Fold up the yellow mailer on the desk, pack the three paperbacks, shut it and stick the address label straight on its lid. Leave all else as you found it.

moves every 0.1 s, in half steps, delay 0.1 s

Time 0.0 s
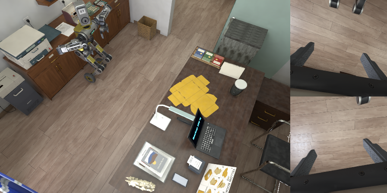C559 R332898624500600500540500592110e262860617 L375873694500600500540500592110e381832765

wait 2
L497500496496498503500
L491500491495496506500
L485502489491494509500
L479502483487492514500e506502510
L473500478482490520500e507502514
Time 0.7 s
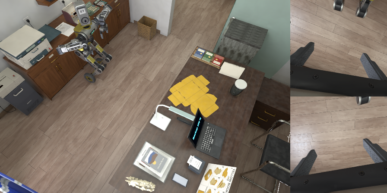C559 R332898624500600500540500592110e262860617 L372873692495600495536507593110e382832765

L468496474480486524500e510504516
L463490471479482530500e512508517
L458484467476480535500e516508519
L457476464474476541500e516510523
L454466462474472545500e517510526
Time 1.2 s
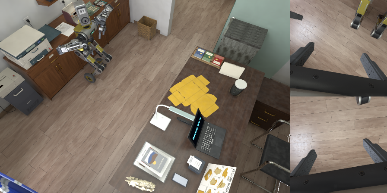C559 R332898624500600500540500592110e262860617 L363871684472592473517532593110e384834769

L456456463473468551500e518514527
L460444463475464557500e521514530
L468432465476462564500e520516532
L476420466478460569500e519518534
L492414470482458575500e519520534
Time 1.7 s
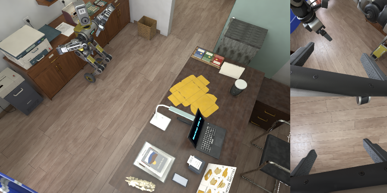C559 R332898624500600500540500592110e262860617 L352856675446560441466548581110e389837776

L510408474483456581500e518522535
L527406480485454586500e519522538
L549410486490454591500e519524540
L570418493491454593500
L589432500494454597500
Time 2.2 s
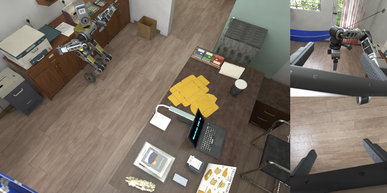C559 R332898624500600500540500592110e262860617 L359832669450508414414505550110e393842786

L604448510495454598500
L617466520497454598500
L626488529496454600500
L633512542498452601500
L637536557498452601500
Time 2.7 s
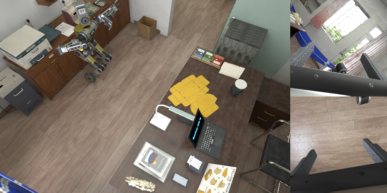C559 R332898624500600500540500592110e262860617 L389823674499480402432429515110e397849797

L635554574495450602500e503536550
L632574590495448604500e501540554
L623590610492448605500
L609602630489444606500
L593612644485442606500
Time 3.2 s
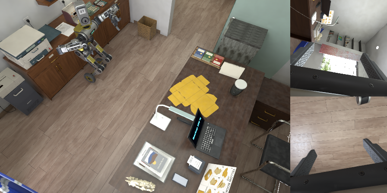C559 R332898624500600500540500592110e262860617 L423842698554503416517402507110e397859811

L569614648483442600500
L544608645481444591500
L522600635483448581500
L504592622485452573500
L489582610487456565500
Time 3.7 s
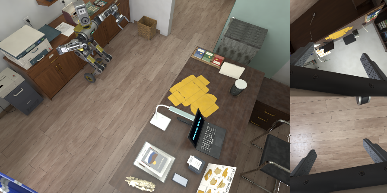C559 R332898625500600500540500592110e262860617 L436870735568547444573448545110e389870830

L480572597488458557500
L475564585492462549500
L472554573493468543500
L471544561494472535500
L474534550497478530500
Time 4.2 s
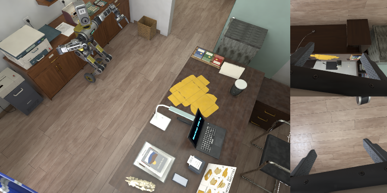C559 R332898625500600500540500592110e262860617 L430888758556573460567488573110e379878841

L478526536498482523500
L483520525498488517500
L488512516499492511500
hold
hold
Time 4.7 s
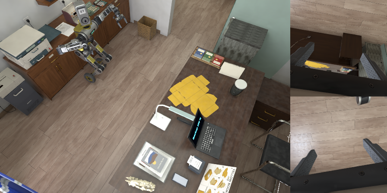C559 R332898625500600500540500592110e262860617 L425893766548581466558500581110e374881845

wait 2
L500500500
hold
R503500504502502496500
R509500509505506494500
R515502514509510491500e497500501
R521502521512512488500e495500502
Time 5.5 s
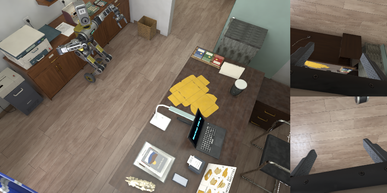C559 R333898625502600502542497591110e262861617 L425893766548581466558500581110e374881845

R525500526517516484500e490506502
R531496533521522479500e488510501
R536492537526526477500e488512501
R540486541531528477500e487512500
R545480544536532475500e489516499
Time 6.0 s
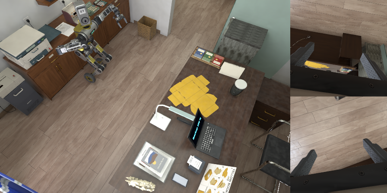C559 R340898633520597516554475580110e260862617 L425893766548581466558500581110e374881845

R550470548543536474500e485518499
R554460550551538473500e485520499
R554450548557540474500e489520499
R554438546562542477500e487522498
R553426541570544478500e489522499
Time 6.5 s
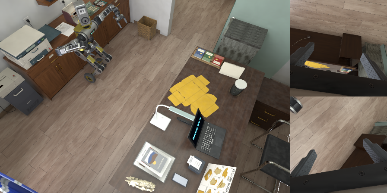C559 R354889645550576541565436540110e257866617 L425893766548581466558500581110e374881845

R551416533578544480500
R548406521586542483500
R542398509592540484500e495526497
R538396496599538488500e495528496
R530396479604534490500e498530495
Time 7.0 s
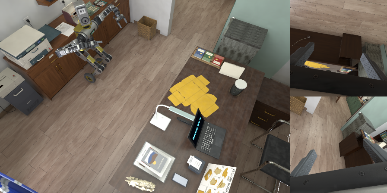C559 R366866653579528554553425460110e254872617 L425893766548581466558500581110e374881845

R525402461608528492500e501528494
R521410448612526494500e503522495
R516424434615522495500e505522494
R509440425617518496500
R508460415617516496500
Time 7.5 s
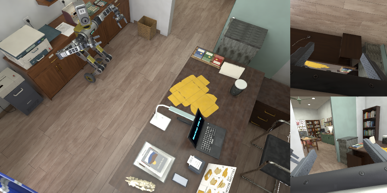C559 R373841642592476531532498405110e255879616 L425893766548581466558500581110e374881845

R506480410617516496500
R506500410620512495500
R507520412626510496500
R509544420631506499500
R514564438631504500500
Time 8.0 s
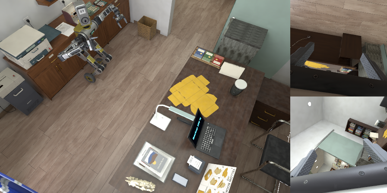C559 R374838618592465482524585453110e258884613 L425893766548581466558500581110e374881845

R516576457622504505500
R517584475610504511500
R511588487599506516500
R503590499588510520500e523500493
R496586509577510524500e520498494
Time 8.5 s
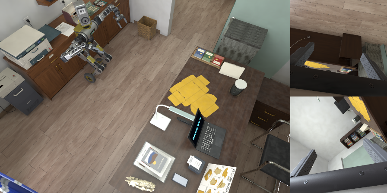C559 R378858608591506459518583553110e265885610 L425893766548581466558500581110e374881845

R490582517568510526500e517498497
R486576524560508527500e515498496 Le504508497
R481568531553508528500
R476560533549508528500
R475552534543506527500
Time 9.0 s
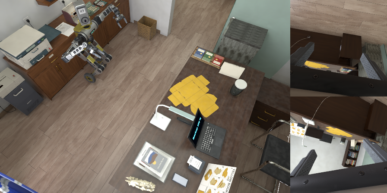C559 R375879613581549468511540591110e269884609 L425894766548581466558500581110e375881845

R474544532537506524500
R475536530532506522500
R475530528527504522500
R478524527522502519500
R482518523517502515500
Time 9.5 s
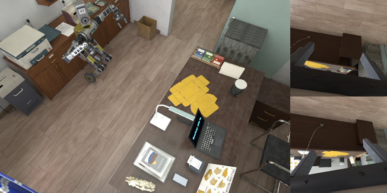C559 R368890622566573485511510599110e272884608 L425893766548581466558500581110e375881845

R485512517515502511500
R488508512509502509500
R493504505506502505500
R498502504
hold
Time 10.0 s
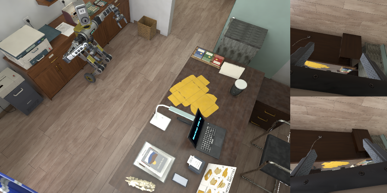C559 R364893626559581493512500599110e273884608 L425893766548581466558500581110e375881845

Re492492503
hold
hold
B503500501
B509500503
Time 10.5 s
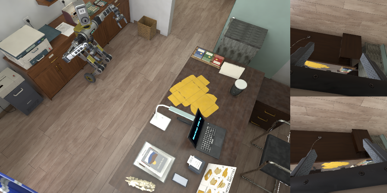C559 R364893626558581493512500599110e272883608 L425893766548581466558500581110e375881845

B516500505
B523500506
B530500508
B536500510
B542501512
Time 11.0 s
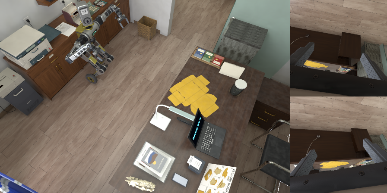C559 R375893624559581494511500599110e283883604 L433893765549581467557500582110e381881843

B548501514
B553501516
B558501517
B562501517
B565501518
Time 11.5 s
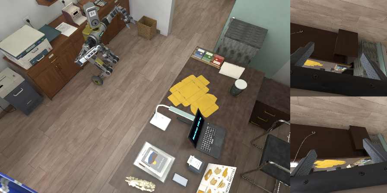C559 R405893618559581497505500600110e315883594 L456893762550581469552500585110e400881837

B568501520
B571501521
B573501521
B574502521
B574502521
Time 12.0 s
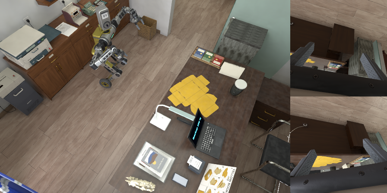C559 R448894612559581502498500600110e359883582 L488893760552581473546500589110e426881831

B574502521
B573501521
B572501521
B569501520
B566501519
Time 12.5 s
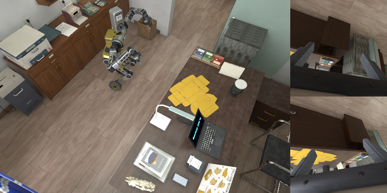C559 R494894610558581506490500600110e408883573 L522893760554581477539500592110e455881826

L499500502 B563501518
L500500500 B559501517
B555501516
B549501515
B544501513
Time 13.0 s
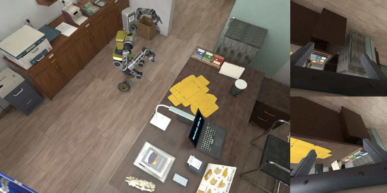C559 R532894611558581510484500599110e449883568 L551893763556581481533500595110e480881824

B538500511
B532500509
B525500507
B518500505
B511500503
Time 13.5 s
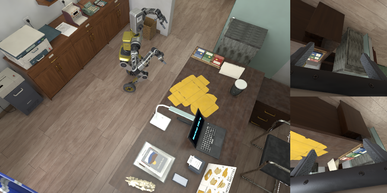C559 R555894613557581512480500598110e474883567 L567893765556581483529500596110e494881824

hold
hold
hold
B503500498
B509500491
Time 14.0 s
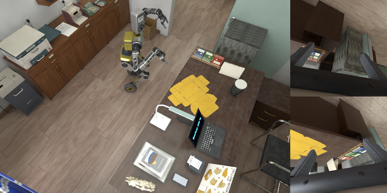C559 R558893613557581512479500598110e477883566 L569893766557581483528500596110e496881824

B518500480
B527499468
R501502498 L504502497 B536498458
B543498449
B550498441
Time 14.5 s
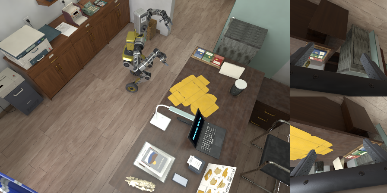C559 R561893604558581507488500599110e476883564 L585893755555581478537500593110e518881819

R500500500 B556497433
L501500498 B561496427
B564495423
R499500497 B567495421
B568495419
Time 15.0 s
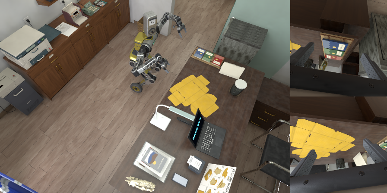C559 R564893576558581493513500599110e472883559 L626894716548581465559500581110e576881795

B568495419
B566495420
B563495424
B560496429
B555497435
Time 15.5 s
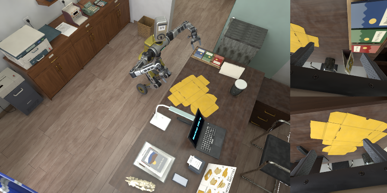C559 R559893544554581476541500591110e466883554 L659894659535581453580500560110e634881749

B549497442
R501500503 B541498450
B533499459
B525499470
B516499481
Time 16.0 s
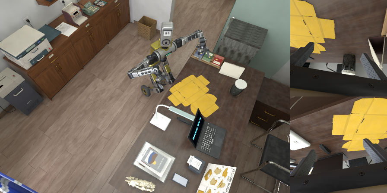C559 R550894523548581466559500581110e461883552 L671894615525581447590500543110e666881709

R500500500 L499498502 B507500492
R502498501 L500498504
hold
hold
hold
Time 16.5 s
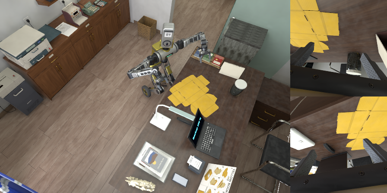C559 R549893520546581464562500579110e461883551 L673893608523581446592500540110e670881702

hold
R553510496500480500484 L459514474511520496460
R605520493499460502500 L421528447520540492460
R630530489501452503500 L404536432525550490460
R628526492500452500500 L404532436524550492483
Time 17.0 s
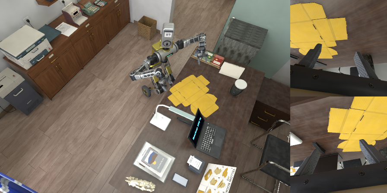C559 R563896518551581473546500589094e468883545 L662897601517585450597493522068e673879694

R625524493500450500500 L402532440526548492500e515468385
R626524492499450502500 L405532439526548492500
R626524492500452500500e616504467 L405530439524550492500
R625526493500452500500 L407534440524550492500
R622526494498452499500 L412540442524550492500
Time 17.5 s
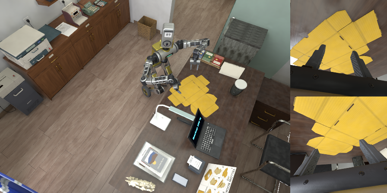C559 R596903516557582498503500600094e496885532 L636906585505594466596486474060e676872663

R618530494498450499500 L419548448524548492500
R604546501498450499500 L430564456522548491500
R584566509499452502500 L442580463522550491500e464520414
R560590518499452502500 L454596471524550492500
R540606523498454499500 L462596477521546492500
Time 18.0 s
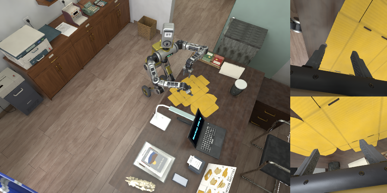C559 R623916517551583523459499591094e528888532 L617922573503599487572489432060e667873633

R522612519498466499500 L477562487513528495500
R512602512500482500500 L493522497
R505568504500492500500e510524507
R502536501
R501516498
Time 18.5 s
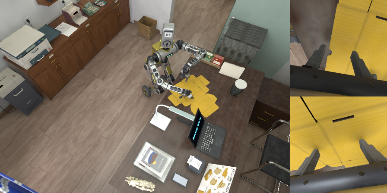C559 R627940520545583534440500580094e539899536 L614934570504600495560493420060e662879624

R500516500
R500516500
R500522500 L501500498
R500524500
hold
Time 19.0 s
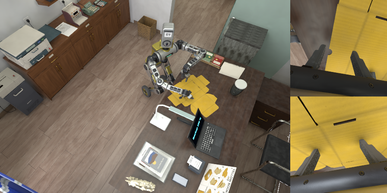C559 R627941520546582534440500580094e539900536 L613933571504600495560493420060e662879624

hold
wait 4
L504536497
L506566496
L513554491
L515518483
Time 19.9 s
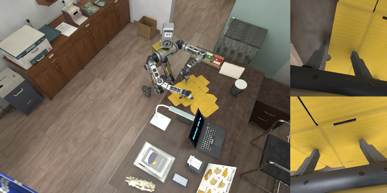C559 R627941520546582534440500580094e539900536 L614942570504600495560493420060e662883624

L512492484
L505486494
L496494503
L490510511e503496504
L500514500
